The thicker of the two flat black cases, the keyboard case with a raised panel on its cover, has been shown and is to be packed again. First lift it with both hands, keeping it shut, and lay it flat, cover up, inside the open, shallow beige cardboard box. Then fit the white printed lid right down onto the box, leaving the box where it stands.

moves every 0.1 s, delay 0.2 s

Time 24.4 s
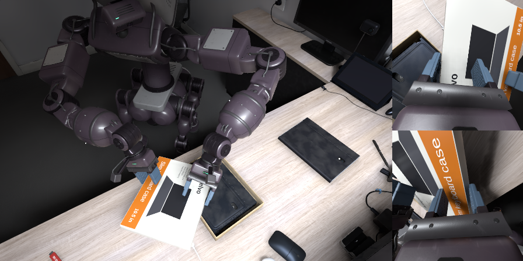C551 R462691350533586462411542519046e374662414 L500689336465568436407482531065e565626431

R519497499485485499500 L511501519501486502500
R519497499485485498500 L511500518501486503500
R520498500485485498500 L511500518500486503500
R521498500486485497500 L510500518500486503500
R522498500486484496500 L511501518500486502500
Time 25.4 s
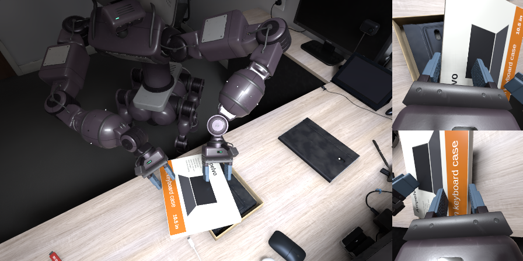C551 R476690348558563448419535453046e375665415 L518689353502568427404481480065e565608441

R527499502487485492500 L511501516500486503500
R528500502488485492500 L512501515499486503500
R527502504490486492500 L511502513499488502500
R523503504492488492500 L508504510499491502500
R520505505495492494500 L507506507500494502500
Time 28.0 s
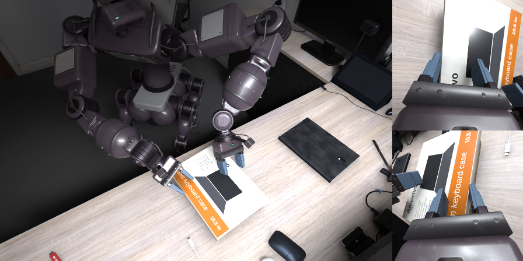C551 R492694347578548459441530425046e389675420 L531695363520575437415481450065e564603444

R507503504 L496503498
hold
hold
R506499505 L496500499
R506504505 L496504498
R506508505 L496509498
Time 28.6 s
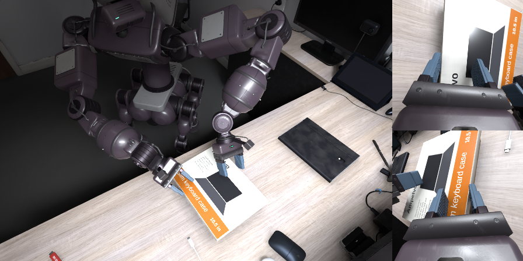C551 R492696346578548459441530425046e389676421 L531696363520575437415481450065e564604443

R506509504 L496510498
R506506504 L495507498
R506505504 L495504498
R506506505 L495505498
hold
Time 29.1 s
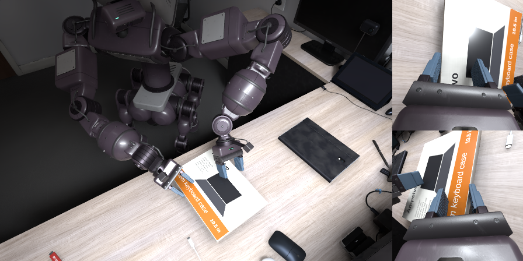C551 R492699346578547459442530425046e390677421 L531700363520575437415481450065e565608441

R506506504
hold
hold
R503505503 L499502499
R501503501 L501500500
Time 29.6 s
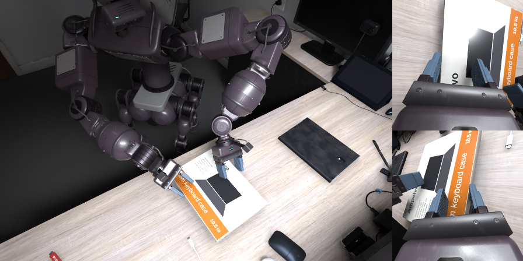C551 R492699347578547459442530425046e390677422 L531700363521575437415481450065e565608441

R499501500 L503498501
R497498499501499500540 L505495502499500501530
R496489498500499500540 L505486503
R495479498500500500540 L503477503
R496468501500500500540 L502468504
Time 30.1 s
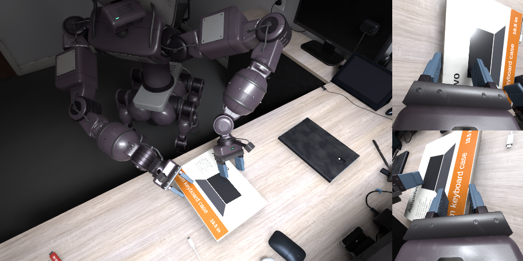C551 R491699346579547460443532424045e389677421 L532699364519575436415479451064e564604444

R494464504500500500529 L500464508
R486463510e478493493 L498462519
R478464518 L496463530
R472470522 L496470538e490472541
R472478522 L497480538e498486543
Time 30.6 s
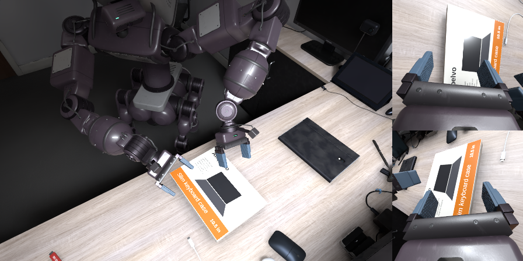C551 R487682349579547460443532424094e379673418 L533682370519575436415479451094e557586456

R478488518 L498489530e503497535
R484494513 L498493520e503501525
R492496506 L499496510e503502514
hold
hold
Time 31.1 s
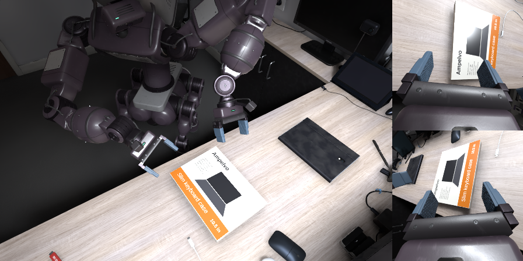C551 R476673357579546459443532424094e366674418 L531673384519574436415479451094e558583471

hold
hold
hold
L500501500
R500501500 L500501500
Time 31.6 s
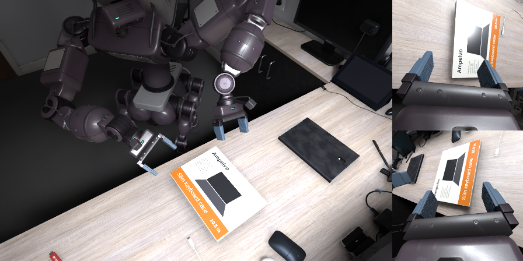C551 R475673358579546460443532424094e366674418 L531673386519575436415479451094e558583473

hold
hold
hold
hold
hold
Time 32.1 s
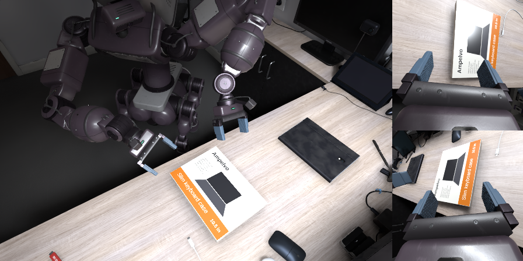C551 R475673358579546460443532424094e366674418 L531673386519575436415479451094e558583473

hold
hold
hold
hold
hold
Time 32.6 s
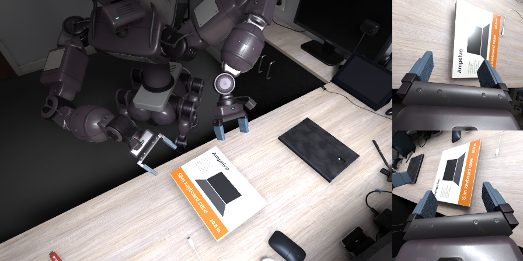C551 R475673358579546460443532424094e366674418 L531673386519575436415479451094e558583473

done
